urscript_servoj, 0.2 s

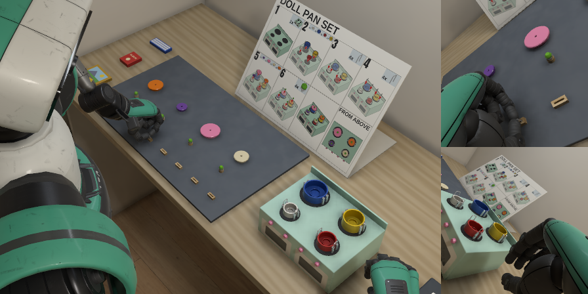R joints 23 22 -1 83 84 -74 -70, 538 -171 136, 21 46 -86, 36 79 50, 12, tips 15 33 124, 21 60 125, 4 61 125, -12 61 122, -28 63 109. L joints 8 101 -68 123 -18 -41 131, 280 445 16, 6 1 -100, -91 -41 -6, 0, tips 17 -38 106, 19 -51 108, 7 -44 71, -10 -41 63, -21 -40 57. Torso joints 291. Base. Camera 99 -584 1029, 24 66 -71, 94 -34 0
servoj([0.4036, 0.3844, -0.0253, 1.4433, 1.4609, -1.2918, -1.2204]) # right
rq_move(223) # right
set_thumb([0.015, 0.033, 0.124]) # right
set_index([0.021, 0.060, 0.125]) # right
set_middle([0.004, 0.061, 0.125]) # right
set_ring([-0.012, 0.061, 0.122]) # right
set_little([-0.028, 0.063, 0.109]) # right
servoj([0.1349, 1.7623, -1.1872, 2.1479, -0.3111, -0.7082, 2.2803]) # left
rq_move(255) # left
set_thumb([0.017, -0.038, 0.106]) # left
set_index([0.019, -0.051, 0.108]) # left
set_middle([0.007, -0.044, 0.071]) # left
set_ring([-0.010, -0.041, 0.063]) # left
set_little([-0.021, -0.040, 0.057]) # left
set_torso([0.291])
set_base([0.000, 0.000, 0.0000])

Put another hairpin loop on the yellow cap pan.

set_ring([-0.013, 0.061, 0.122]) # right
servoj([0.1364, 1.7715, -1.1862, 2.1556, -0.3072, -0.7071, 2.2803]) # left
set_thumb([0.017, -0.040, 0.106]) # left
set_index([0.019, -0.049, 0.106]) # left
set_little([-0.021, -0.039, 0.057]) # left
